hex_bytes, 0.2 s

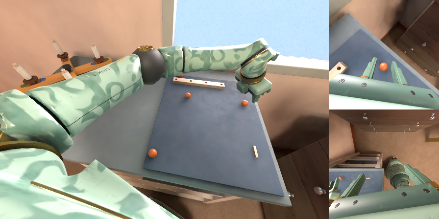R 455 176 -11, 0 100 0, 5 0 -100, 110. L 341 371 363, 47 87 15, 31 0 -95, 40. Base. Head 30 52. Camera 433, 0 79 62, 100 0 0

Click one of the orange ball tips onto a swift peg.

8008008008008008000007F680380D800800800A26800800800800800
